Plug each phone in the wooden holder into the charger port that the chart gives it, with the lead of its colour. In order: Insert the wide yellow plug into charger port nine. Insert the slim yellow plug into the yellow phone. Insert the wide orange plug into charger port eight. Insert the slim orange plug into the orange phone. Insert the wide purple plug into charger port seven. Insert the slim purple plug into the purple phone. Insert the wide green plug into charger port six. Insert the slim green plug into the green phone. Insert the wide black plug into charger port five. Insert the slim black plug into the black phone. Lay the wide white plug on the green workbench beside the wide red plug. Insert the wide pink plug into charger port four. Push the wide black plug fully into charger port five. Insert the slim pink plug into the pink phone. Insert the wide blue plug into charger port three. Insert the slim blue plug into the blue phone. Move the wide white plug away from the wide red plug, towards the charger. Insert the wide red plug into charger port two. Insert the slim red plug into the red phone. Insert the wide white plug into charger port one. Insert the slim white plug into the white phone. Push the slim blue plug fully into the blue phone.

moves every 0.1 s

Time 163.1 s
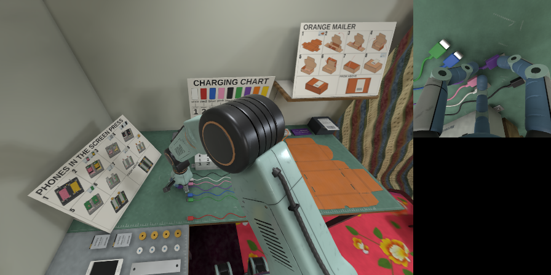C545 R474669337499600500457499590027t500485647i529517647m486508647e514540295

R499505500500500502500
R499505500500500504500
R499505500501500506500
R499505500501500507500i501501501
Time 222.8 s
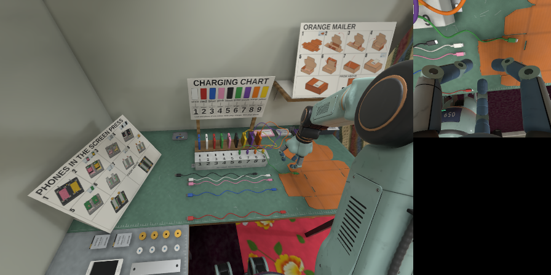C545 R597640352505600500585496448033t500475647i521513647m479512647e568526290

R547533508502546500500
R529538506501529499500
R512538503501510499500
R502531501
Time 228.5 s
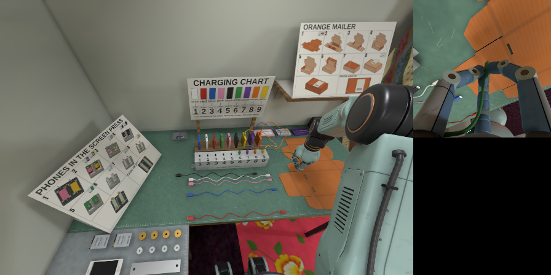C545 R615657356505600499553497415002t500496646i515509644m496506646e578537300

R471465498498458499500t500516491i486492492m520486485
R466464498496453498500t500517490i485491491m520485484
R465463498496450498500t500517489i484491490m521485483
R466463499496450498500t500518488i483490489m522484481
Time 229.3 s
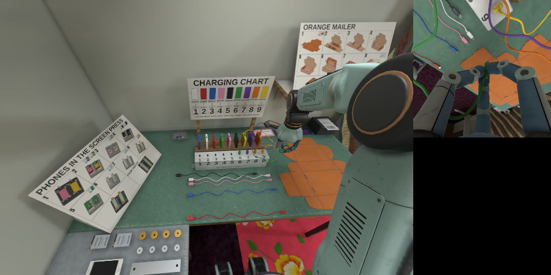C545 R584626360512599500586490550001t500497646i514508644m496506646e560522285

R463491531494451499500i479488486m526481477
R465496534493452499500t500522485i478487485m527481476
R465497536494452498500t500523484i477487484m528480474
R465497536494451498500t500523483i476486483m528480473
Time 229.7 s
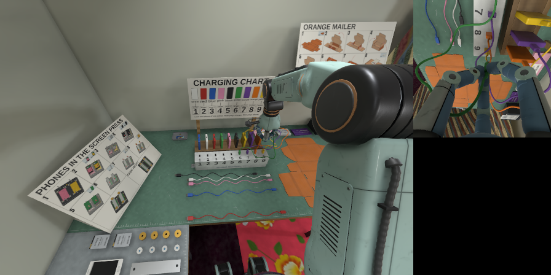C545 R571624373514599500538495592001t500497646i514508644m496506646e555528293

R464497534493451498500t500524482i476486482m529480472
R461498532493451498500i475486482m530479471
R458498527493454499500
R453498522494464499500t500524482
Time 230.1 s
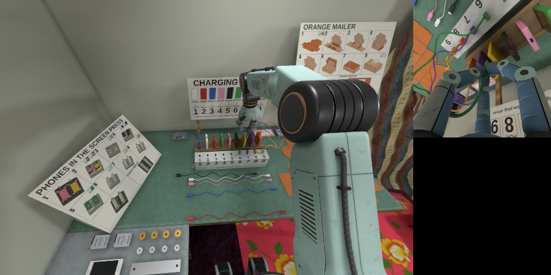C545 R551623388517599500461507592001t500497645i514508644m497506646e548537303

R450498517497478499500
R446498515499489500500t500522484i477487484m527480474
R448499512t500519488i482490489m523483480
R460509509
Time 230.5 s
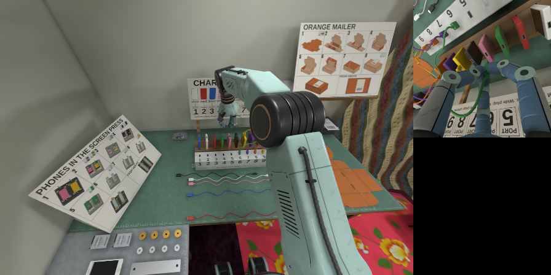C545 R529623394517598500448509585001t500497646i514508644m496506646e538545310

R475520506500500500500t500521486i479488486m526481477
R489522503t500524483i476486483m528480473
R497518501t500519487i482490488m523483480
R500510500t500518489i483491490m522484482
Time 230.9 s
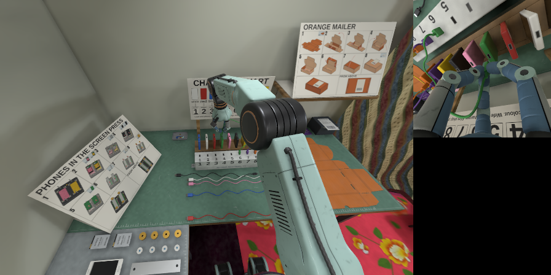C545 R524631395518598500448510585001t500497646i514508644m496506646e534551313

hold
Rt500518488
hold
R501501500
R501506499502504501500
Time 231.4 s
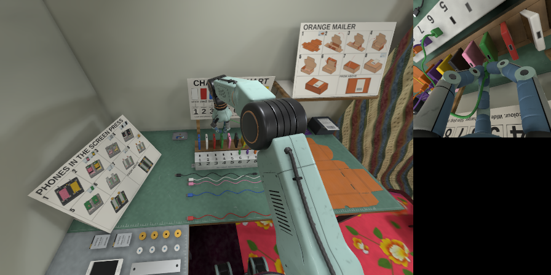C545 R524632395517598500449509585002t500497646i514508644m496506646e534551313

R501510499503507501500
R501509499502505501500
R500506500
R500504500
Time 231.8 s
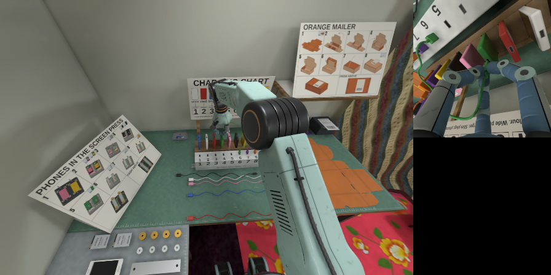C545 R525635395516599502454506588002t500497646i514508644m496506646e535550312

R500504500
R500504500
R500504500t500520486i480489487m525482478
Rt500522484i477487484m527480474
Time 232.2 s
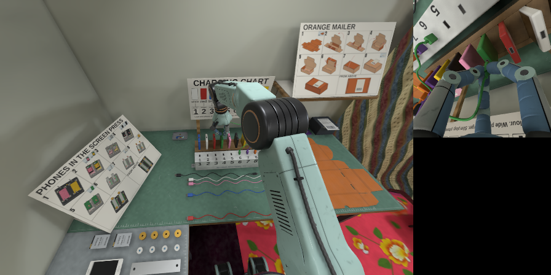C545 R525636395516599502454506588001t500497646i514508644m496506646e535550313

Rt500525482i475485481m530479471
hold
Rt500524482
Ri475486482
R500504500500495500500
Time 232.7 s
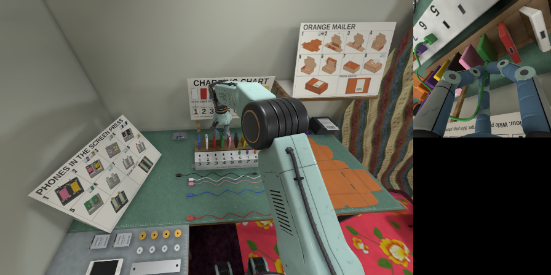C545 R525636395516599502454506588001t500497645i514508643m497506646e535550313

R500505501500491500500
R501506501499491499500
R501506500499494499500
R500506500500503500500
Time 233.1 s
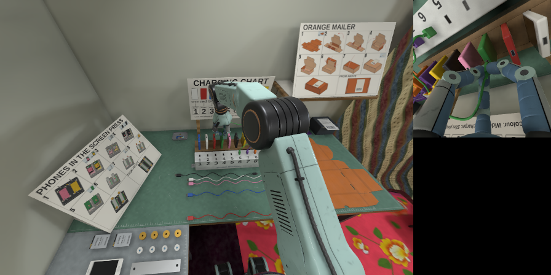C545 R525636395516599504444506583001t500497645i514508643m497506646e535550312

R500506499500513500500
R500507499499517500500
R500507499499517500500
R500507500499507499500
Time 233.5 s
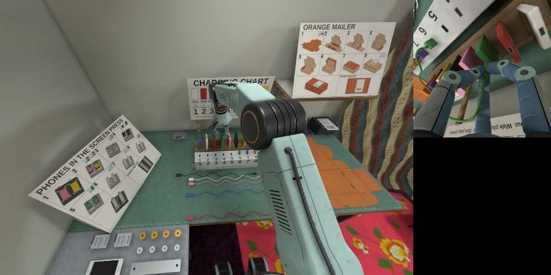C545 R524636395516599501460506592001t500497645i514508643m497506646e535552314

R500507500499494499500
R500508501500485500500
R501509501500483500500
R501509499502494500500
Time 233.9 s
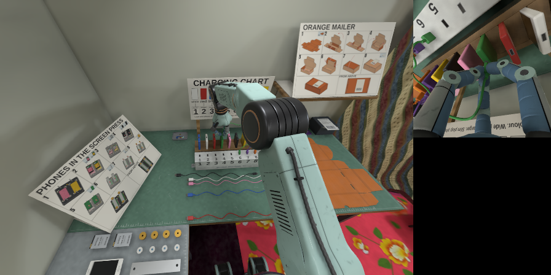C545 R524637395516599503449505586001t500498645i514508643m496506646e535550313

R500508498503506499500
R499506499500512497500
R499506501496511496500
R500507502494502499500
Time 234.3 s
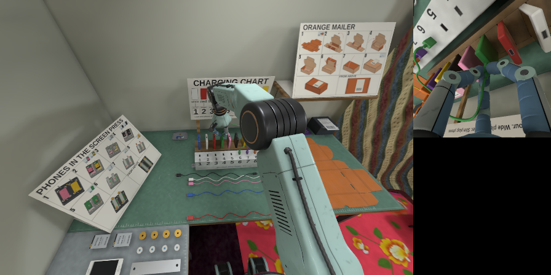C545 R524637395518598503458505591001t500497645i514508643m497506646e534552314

R501507502494493503500
R503507501498492505500
R503507500502495504500
R501507499503499500500
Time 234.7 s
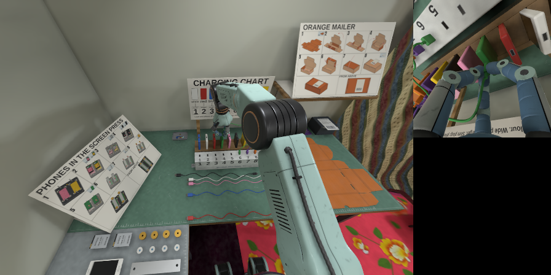C545 R525638395513599501451505587001t500497645i514507643m497506646e536551314

R499506500501503497500
hold
hold
R500506500500500499500
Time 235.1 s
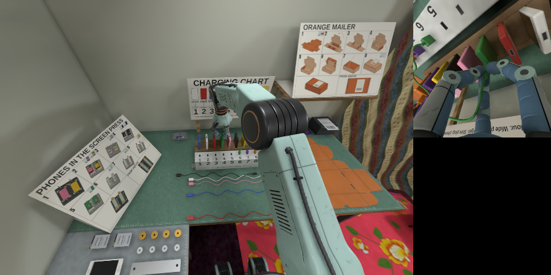C545 R525638395515599502454505589001t500497645i514507643m497506646e535551313

hold
R500507500499500499500
hold
hold
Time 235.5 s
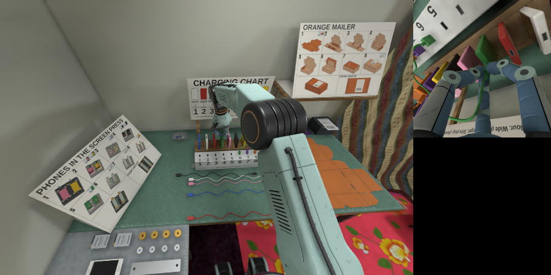C545 R524638395516599502454505589001t500497645i514507643m497506646e535551313

R501505500m529479472
R501503500t500514489i482490489m520485482
R501502500t500494498i495498499m500496495
R500501500t500483500i506504503m484505500
Rt500481502i507506504m483507502
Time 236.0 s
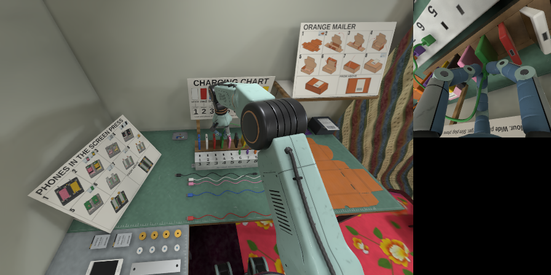C545 R525637395516599502454506589007t500490644i514507643m493504644e535551313

Rt500484502i509507504m484509503
R501498500t500493501i504503502m492505502
R500496500i501501500m497502500
R500491500
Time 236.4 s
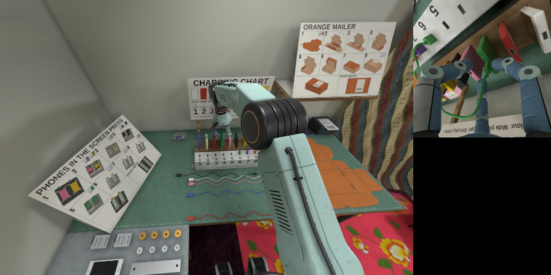C545 R525636395516599502454506589033t500475646i522513647m479512647e535551313

R499485500
R497480500
R495478500
R497487499
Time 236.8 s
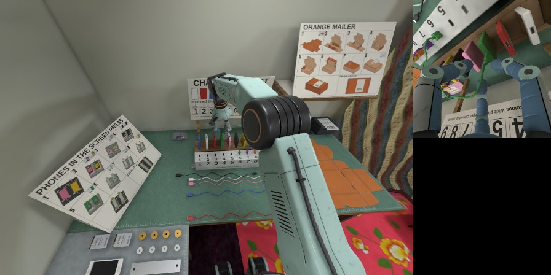C545 R523628395516599502454506589033t500476646i521512647m479512646e535549312

R499496500
R500500500
hold
R498498500
R493488499
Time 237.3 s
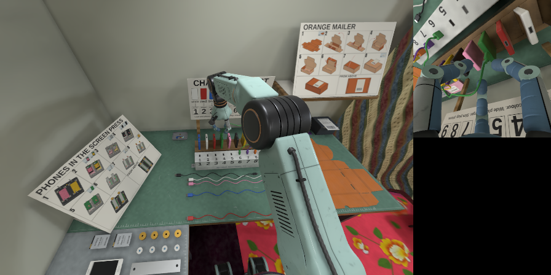C545 R523627395516599502454506589033t500476646i521512647m479512646e534549311

R486476498
R478466490500499502500
R473464480499499504500
R476476463499499505500
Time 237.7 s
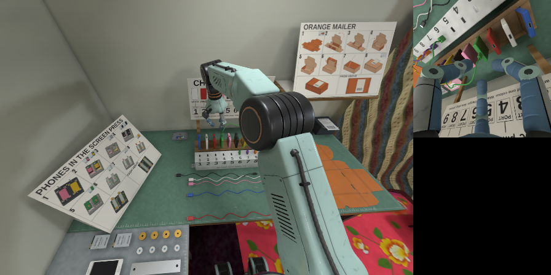C545 R514614390513599502453505588033t500476646i521513647m478512646e532544307

R483494449499498504500
R487503441499498505500
R488506441499499505500
R488507442499499504500
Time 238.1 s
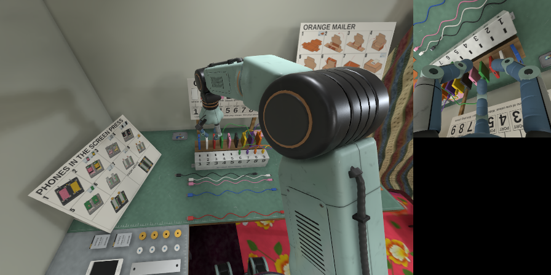C545 R507614367507600502451502587033t500476646i521513647m478512646e535527289

R485509444498499504500
R477517455498499505500
R468526468499498505500
R461533491499498505500
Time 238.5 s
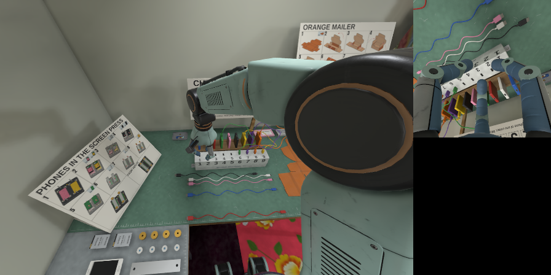C545 R497621347501600501449499586033t500476646i521513647m478512646e536520279

R457537509499499505500
R456540517499499505500
R458539518499498505500
R461543517500498505500
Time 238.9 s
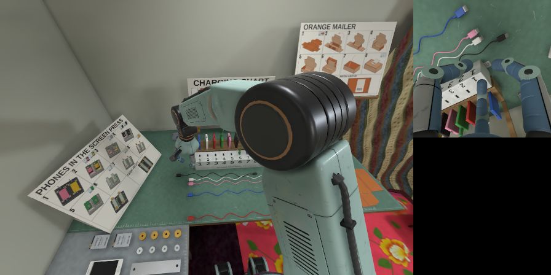C545 R479638352494600499447498585033t500476646i521513647m478512646e525531290

R467546515500499505500
R480544510
R492540505
R499530502
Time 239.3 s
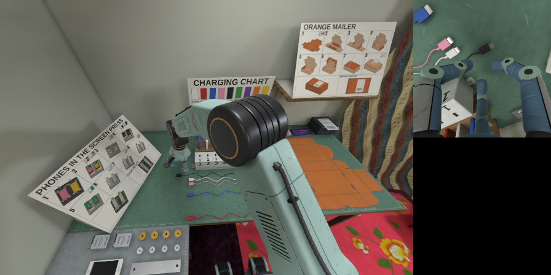C545 R469656356491600499446496584033t500476646i521513647m478512646e516543300

R500521500501500501500
R500511500
hold
hold
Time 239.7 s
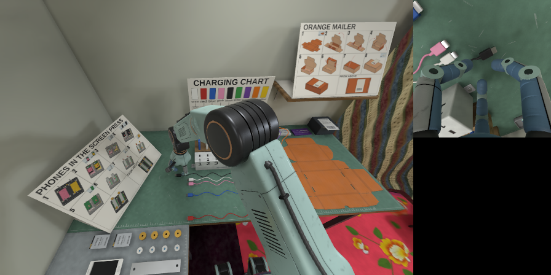C545 R469662356490599499446495584033t500476646i521513647m478512646e515546301

hold
Rt500504502i504502500m503498501
hold
Rt500505501i504502500
Rt500506498i504502500m504498500
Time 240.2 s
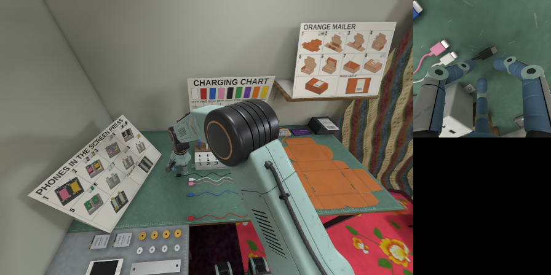C545 R469662356490599499446495584031t500479648i525514647m481511647e515546301

Rt500505498i505502500m504498500
Ri504502500m504498499
Rm504498499
hold
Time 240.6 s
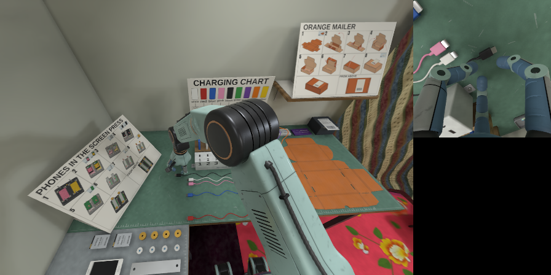C545 R469662356490599499446495584028t500484646i529516647m485509647e515546301

hold
R503508497500501500500
R505515495500502501500
R504516495
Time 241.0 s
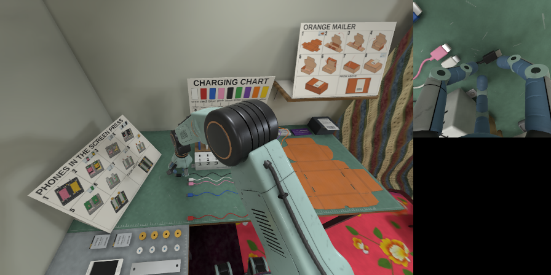C545 R470666355489599500448494585027t500484646i529517647m487508646e515546302

R502513498
R500511499
R500508500
R499504500
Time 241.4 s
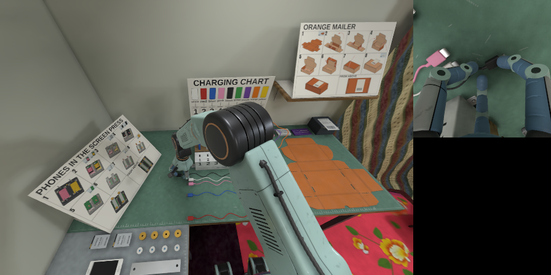C545 R470670354489599500448494585027t500484646i530516646m487508646e515548303

R498502500
R497502499
R497502499i500502501
hold
